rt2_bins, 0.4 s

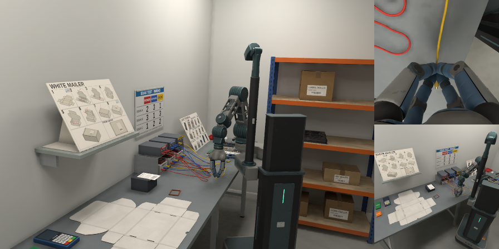R -52 358 63, -8 3 -100, -90 -43 6, 0, tips 0 -8 160, 9 0 159, 0 9 159, -9 0 160. Base. Camera -1812 789 731, 97 -13 -20, -13 -99 3

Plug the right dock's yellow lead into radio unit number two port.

0 145 123 181 130 135 94 255 128 128 128 128 128 128 128 128 128 128 128 128 128 128 128
